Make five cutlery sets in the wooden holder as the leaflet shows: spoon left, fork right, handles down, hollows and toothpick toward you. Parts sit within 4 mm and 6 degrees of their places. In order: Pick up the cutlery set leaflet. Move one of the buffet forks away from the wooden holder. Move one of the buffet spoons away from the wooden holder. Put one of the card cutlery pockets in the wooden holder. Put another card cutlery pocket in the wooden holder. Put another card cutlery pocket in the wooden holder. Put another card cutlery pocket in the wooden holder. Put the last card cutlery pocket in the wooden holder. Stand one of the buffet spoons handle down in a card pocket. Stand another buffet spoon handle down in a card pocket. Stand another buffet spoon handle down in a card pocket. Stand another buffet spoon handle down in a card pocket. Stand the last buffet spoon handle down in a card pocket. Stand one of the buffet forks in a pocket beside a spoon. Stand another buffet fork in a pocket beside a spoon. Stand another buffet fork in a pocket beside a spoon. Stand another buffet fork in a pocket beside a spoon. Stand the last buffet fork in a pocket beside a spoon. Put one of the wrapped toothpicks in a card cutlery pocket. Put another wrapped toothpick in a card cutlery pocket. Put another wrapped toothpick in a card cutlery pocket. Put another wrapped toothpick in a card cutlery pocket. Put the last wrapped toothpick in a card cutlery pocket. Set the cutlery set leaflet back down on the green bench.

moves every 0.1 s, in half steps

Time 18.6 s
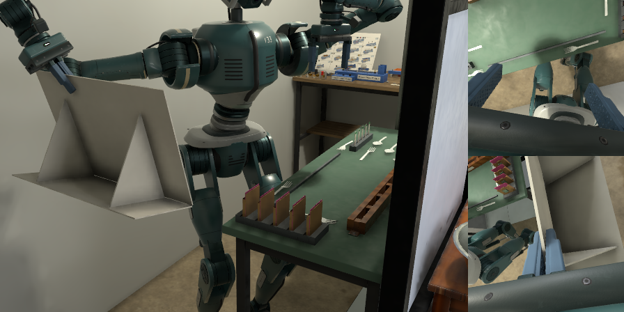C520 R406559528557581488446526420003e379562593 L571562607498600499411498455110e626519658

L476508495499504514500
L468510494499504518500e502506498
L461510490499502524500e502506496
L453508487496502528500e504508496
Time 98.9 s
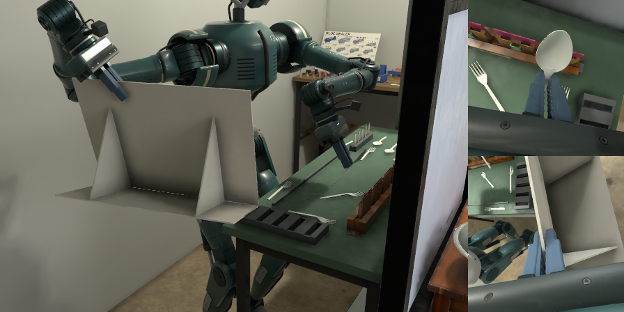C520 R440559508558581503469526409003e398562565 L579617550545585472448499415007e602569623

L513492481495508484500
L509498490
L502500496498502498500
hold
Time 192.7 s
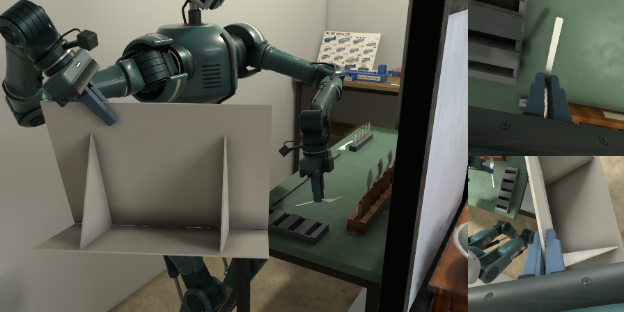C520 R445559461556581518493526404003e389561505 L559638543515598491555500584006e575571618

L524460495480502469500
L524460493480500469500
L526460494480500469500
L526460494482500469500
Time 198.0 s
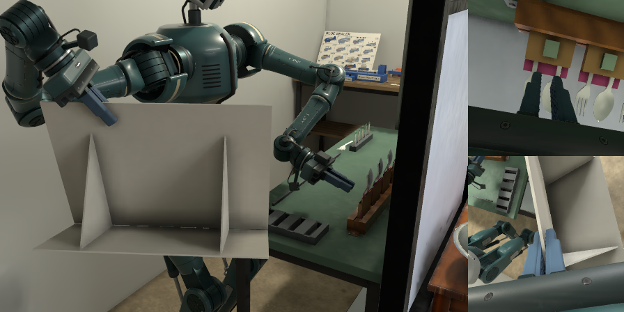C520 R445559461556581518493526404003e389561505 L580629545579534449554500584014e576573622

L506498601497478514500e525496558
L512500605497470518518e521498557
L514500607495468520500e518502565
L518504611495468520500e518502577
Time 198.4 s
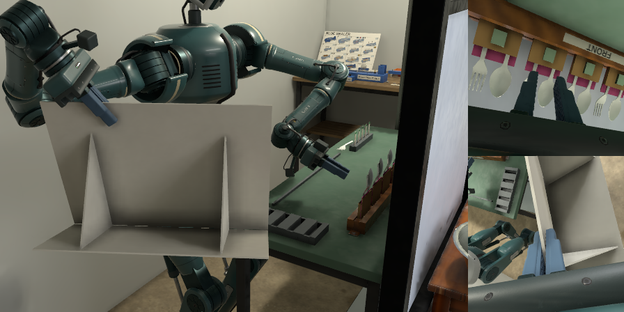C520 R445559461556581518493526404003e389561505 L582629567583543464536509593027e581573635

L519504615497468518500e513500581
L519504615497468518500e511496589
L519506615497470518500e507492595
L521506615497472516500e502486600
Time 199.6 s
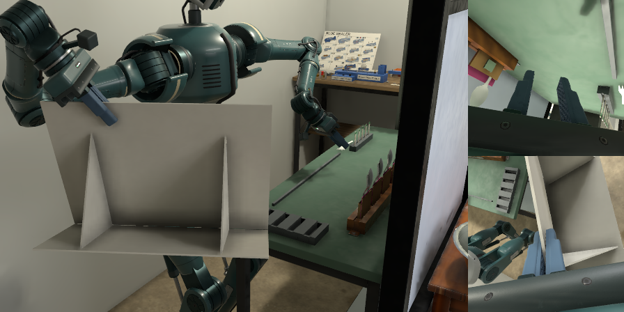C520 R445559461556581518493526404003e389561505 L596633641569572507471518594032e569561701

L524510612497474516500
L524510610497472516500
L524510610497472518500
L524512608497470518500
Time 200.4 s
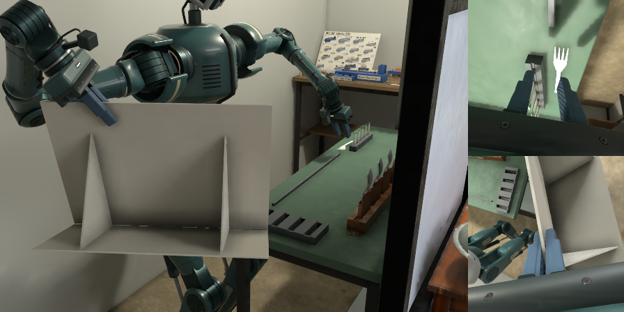C520 R445559461556581518493526404003e389561505 L606639685537589527429509570032e545554722

L515516559497470518500e504504498
L512516543497474516500
L508514529497480512500
L505510516500488508500
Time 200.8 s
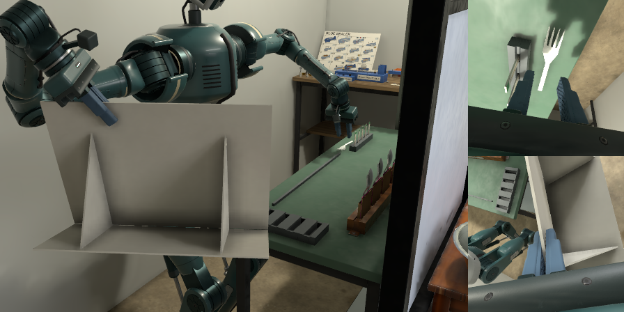C520 R445559461556581518493526404003e389561505 L608642693523593530418502557032e547555721

L502506508500494504500
hold
L500500500
hold
L502508502500500500488
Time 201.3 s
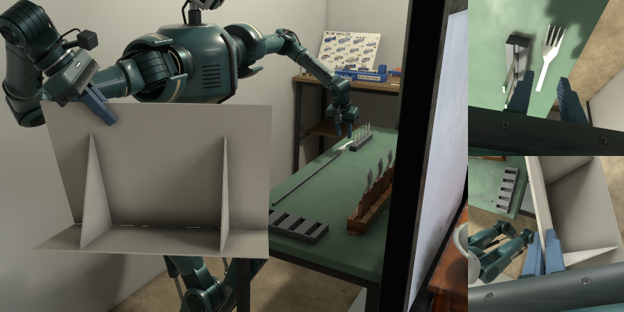C520 R445559461556581518493526404003e389561505 L608642694521593530417501556032e548555721

L504522506
L506532508
L507534510
L507530510500500500497
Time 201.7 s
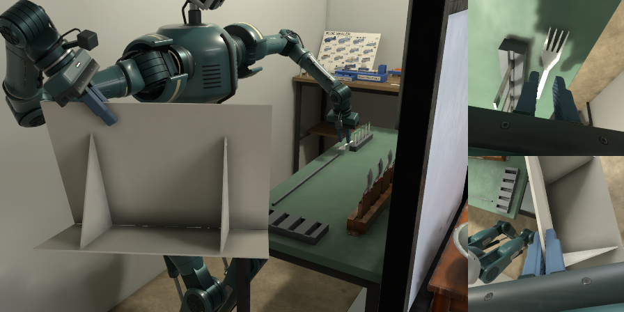C520 R445559461556581518493526404003e389561505 L610649696521593530417501555017e550555719

L506526508
L504518506
hold
hold
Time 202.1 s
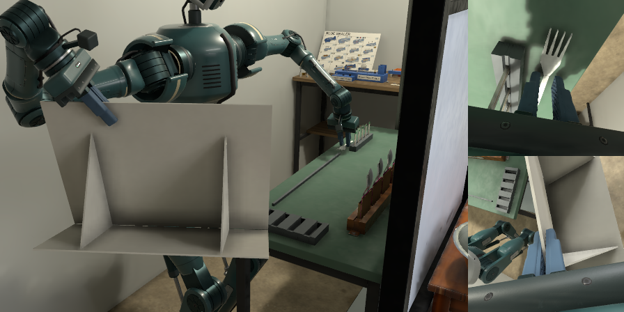C520 R445559461556581518493526404003e389561505 L610652697521593530417501555017e552556717

L500500500500500500483
hold
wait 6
L500502498
hold
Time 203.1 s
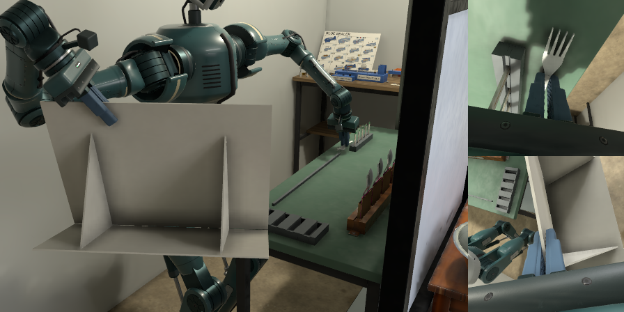C520 R445559461556581518493526404003e389561505 L610652696521593530417501555006e552556717

hold
hold
L500478498498498498500
L500454496494492498500
L498448492488482497500
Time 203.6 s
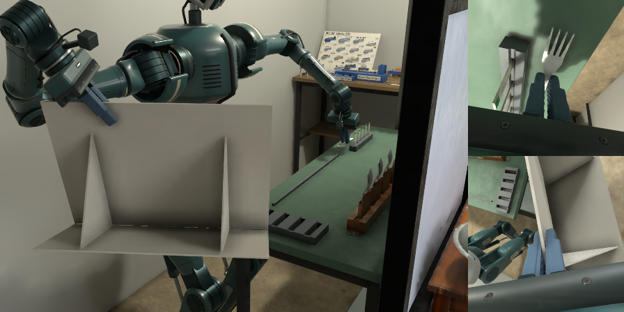C520 R445559461556581518493526404003e389561505 L610647696521593529415503553006e550555719

L499456482480474497500
L500462472476472497500
L498462466476470495500
L498464458478470495500
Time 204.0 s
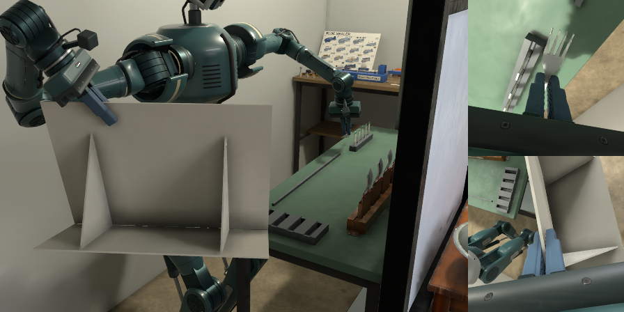C520 R445559461556581518493526404003e389561505 L610638690519597517407513534006e545554722

L499466452478470495500
L499468446476470497500
L499468442476470497500e496506500
L500470436476470495500e502506498
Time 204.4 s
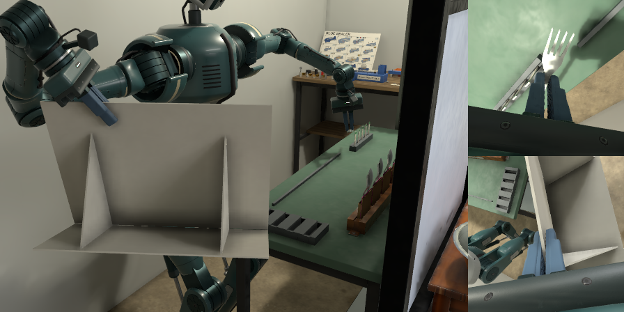C520 R445559461556581518493526404003e389561505 L610631679520598505402519509006e544555722

L500472434476470495500e506504494
L502472430476472495500e512502493
L504474426476472495500
L506476426476470495500
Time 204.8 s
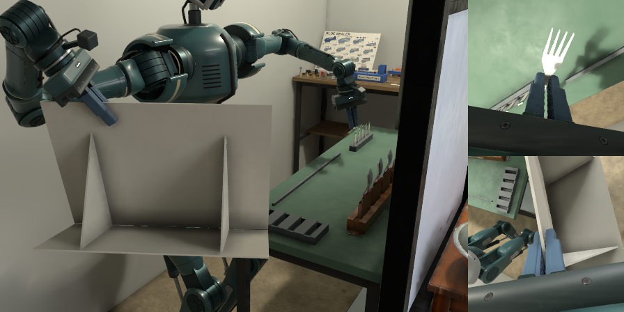C520 R445559461556581518493526404003e389561505 L610625664524597492404523484006e547555721

L506476424476470495500
L508478424476470495500
L510482424476470497500
L512484427476470497500
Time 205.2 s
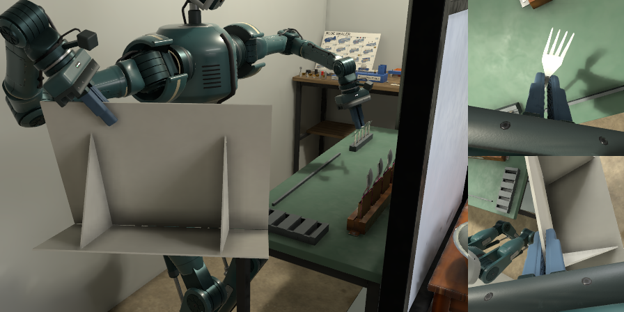C520 R445559461556581518493526404003e389561505 L612620647530594482411520459006e552555717

L514486429476470495500
L518486431476470495500
L520488433474470495500
L524490437474470495500
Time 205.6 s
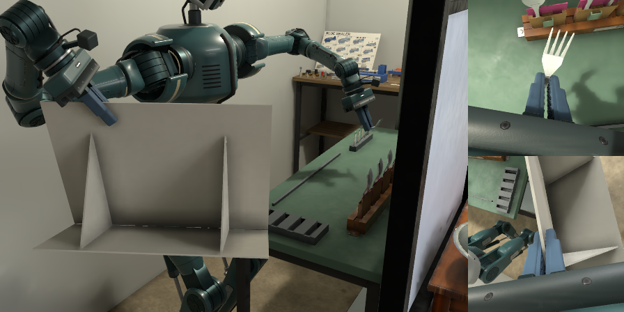C520 R445559461556581518493526404003e389561505 L615617632538588473424514437006e560554712

L525494443476470495500
L529496450478472495500e532496470
L531498456478474495500e530496470
L532500464482478495500e526496473
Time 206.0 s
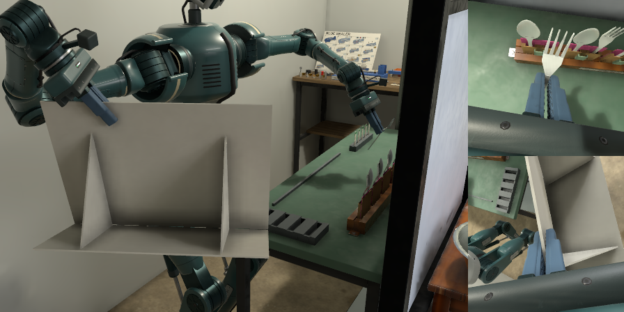C520 R445559461556581518493526404003e389561505 L621616621548582468439504421006e566554705

L528502472488484497500
L517500485494492500500
hold
hold
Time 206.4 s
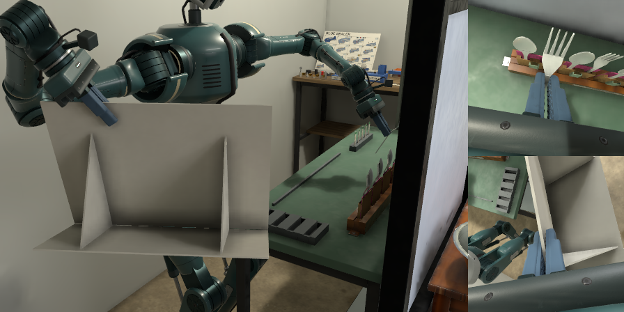C520 R445559461556581518493526404003e389561505 L625616617551579467445500416006e569554702

hold
L506498496494500492500
L512496493489500483500
L514494493483500475500
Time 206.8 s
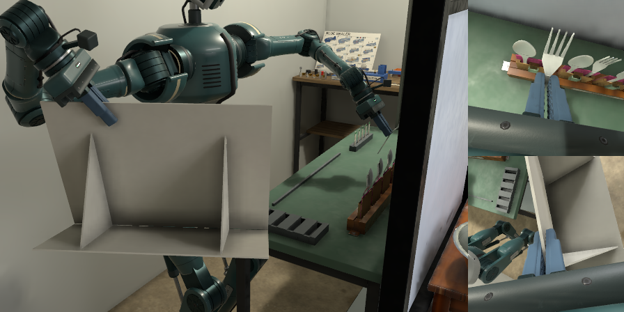C520 R445559461556581518493526404003e389561505 L626615616556575464445500416006e568554703

L517492491480500471500
L517490489480500469500
L519488487480500469500
L517490487482500471500
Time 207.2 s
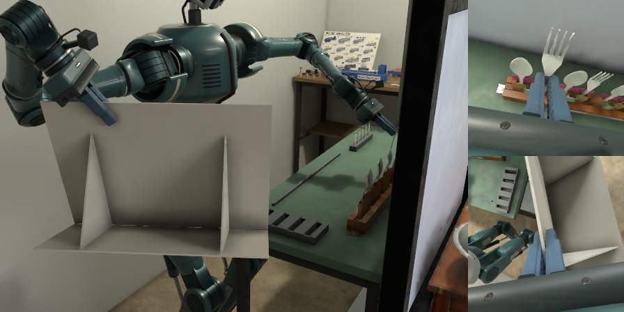C520 R445559461556581518493526404003e389561505 L630613614570554454446500416006e567557704

L517494489483500475500
L519500487489500485500
L519506487
L512514493
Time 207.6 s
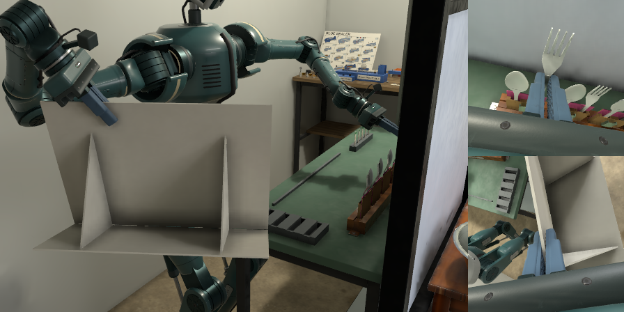C520 R445559461556581518493526404003e389561505 L634613611576542450446499416006e568560702

L506522496
L502534500
L500546500
L498554500e511516483
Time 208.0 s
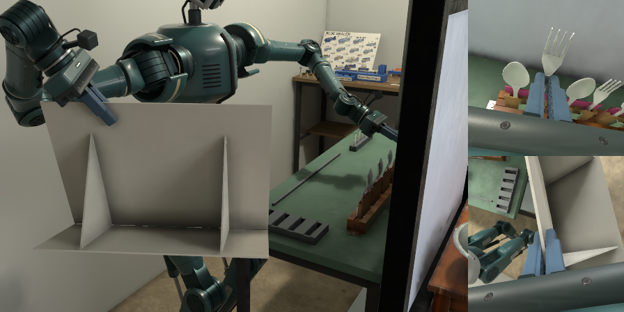C520 R445559461556581518493526404003e389561505 L635620610576542450446499416006e570564700

L498556502
L500548502
L498538502
L498520500
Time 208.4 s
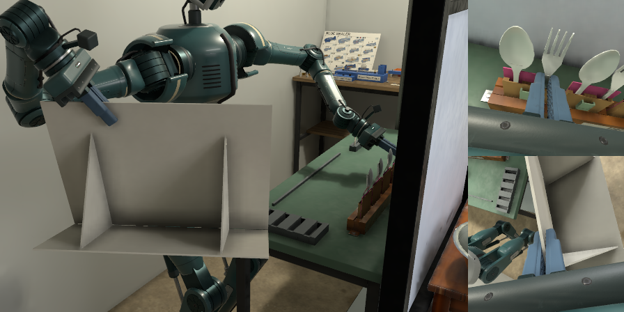C520 R445559461556581518493526404003e389561505 L635631610576542450446499416006e571567697

hold
hold
L502500502
L502500504
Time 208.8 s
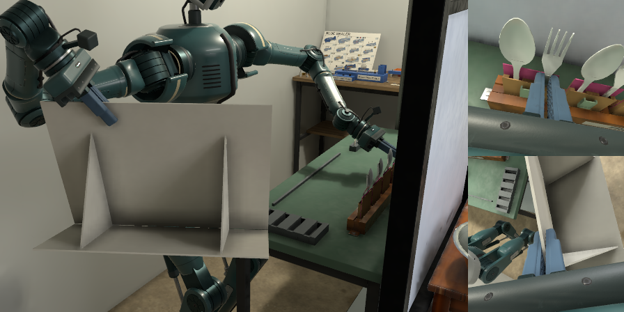C520 R445559461556581518493526404003e389561505 L635632611576542450446499416006e571568697

hold
hold
hold
L500500500500500500510
L500500500500500500508
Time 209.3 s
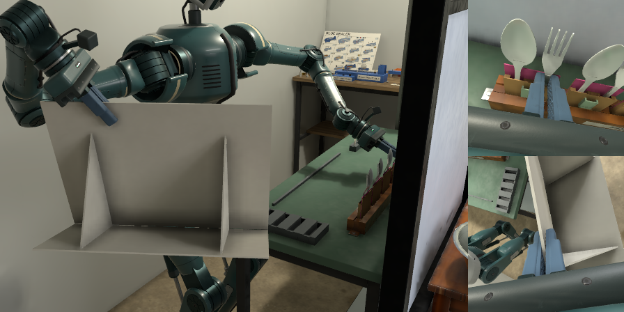C520 R445559461556581518493526404003e389561505 L635632611576542450446499416011e571568697

hold
hold
L492494506
L477486515
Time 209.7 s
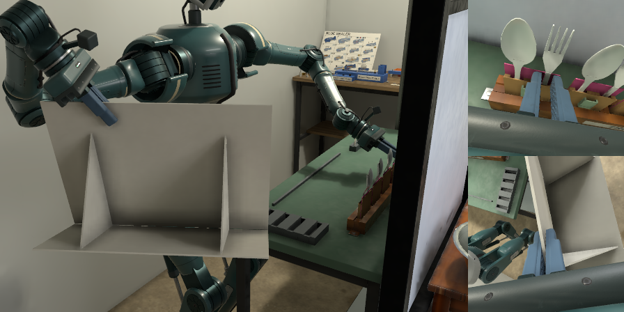C520 R445559461556581518493526404003e389561505 L634631611576542450446499416014e571567697

L470482532504500506500
L467484548511500517500
L470486568517500523500
L469490588519500525500
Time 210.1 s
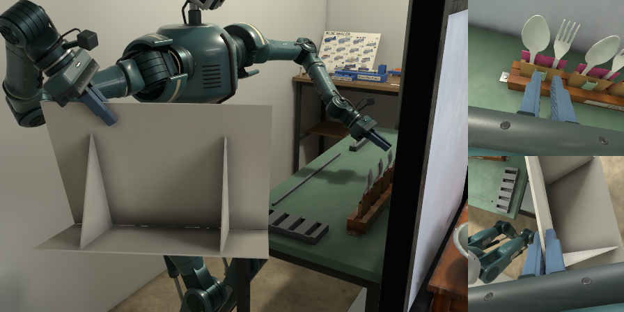C520 R445559461556581518493526404003e389561505 L627628622571553454446500416014e564561707

L472492601516500527500
L474496605517500525500
L476498605515502523516
L478500607515502523500
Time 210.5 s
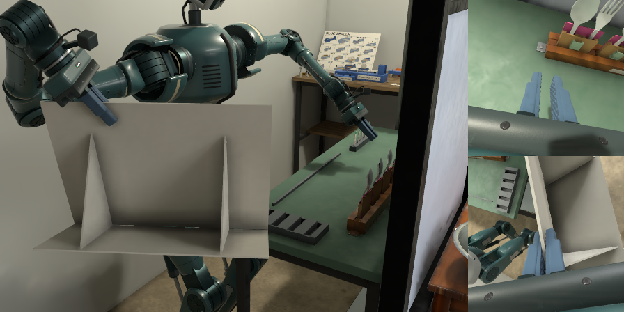C520 R445559461556581518493526404003e389561505 L622627644560570461446500416015e550554719

L480502609515500523500
L480504607515500523500
L482508607515500525500e457484520
L482510609516502527500e465492514
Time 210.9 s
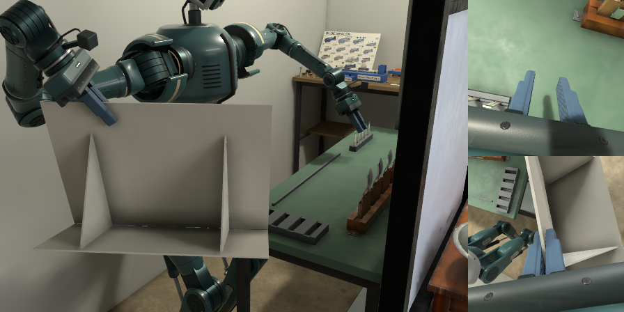C520 R445559461556581518493526404003e389561505 L617627667546583470446500416030e538550725

L484514601518502527500
L487516587518500527500
L490518564517500525500
L494518536513500521500
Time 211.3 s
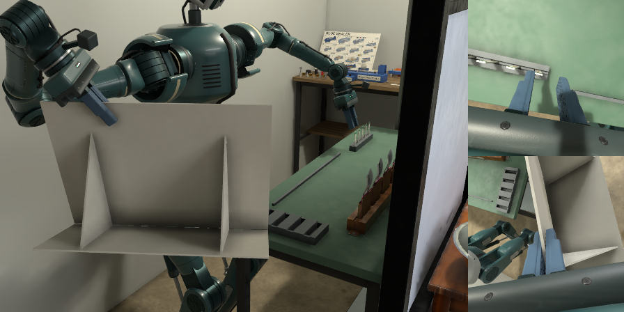C520 R445559461556581518493526404003e389561505 L615631686529594481445500416030e537549726

L497516518509500513500
hold
hold
hold
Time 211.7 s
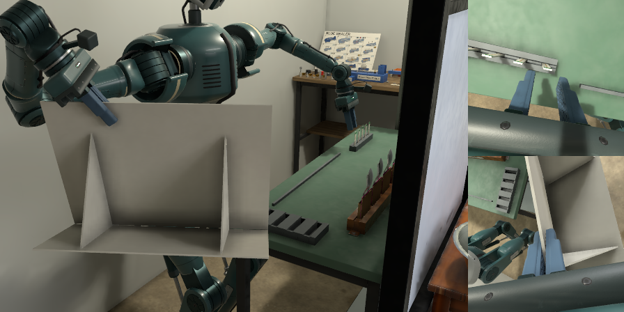C520 R445559461556581518493526404003e389561505 L614633688524596485445500416030e539549725

L506514496500500500491
L512530493
L510536495
L504530498
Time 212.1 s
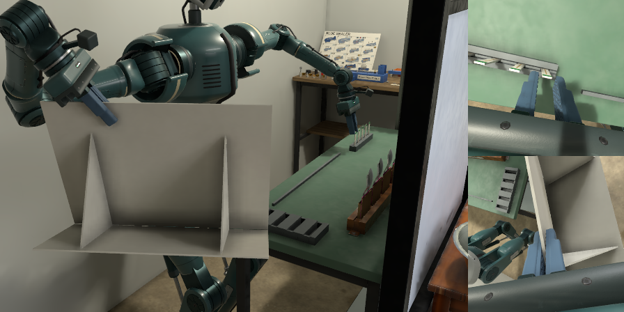C520 R445559461556581518493526404003e389561505 L616638687523596485445500416021e543551723

L500516500
L500506500
hold
L500500500502500500488
